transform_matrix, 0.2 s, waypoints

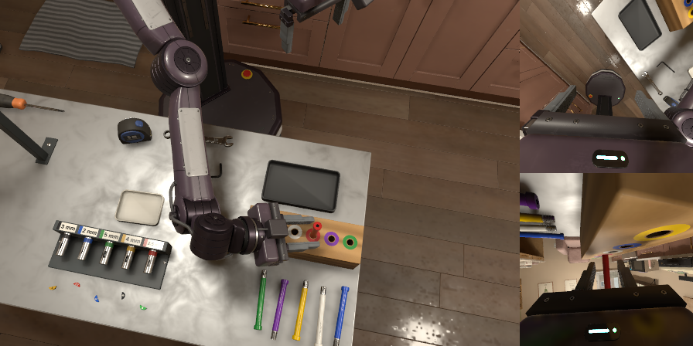R 723 -165 96, 37 81 -44, -91 42 0, 40. L 444 24 289, 0 0 -100, 0 -100 0, 110. Camera 836 -359 891, -32 21 -92, 56 83 0
right matrix: -0.186 -0.909 0.374 0.723 -0.403 0.417 0.814 -0.165 -0.896 0.001 -0.444 0.096; gripper: 0.040
left matrix: 1.000 0.000 -0.002 0.444 0.000 -1.000 0.002 0.024 -0.002 -0.002 -1.000 0.289; gripper: 0.110

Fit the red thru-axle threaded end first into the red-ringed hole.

right matrix: -0.186 -0.909 0.373 0.720 -0.404 0.417 0.814 -0.170 -0.896 0.000 -0.445 0.099
left matrix: 1.000 0.000 -0.001 0.443 0.000 -1.000 0.001 0.024 -0.001 -0.001 -1.000 0.289
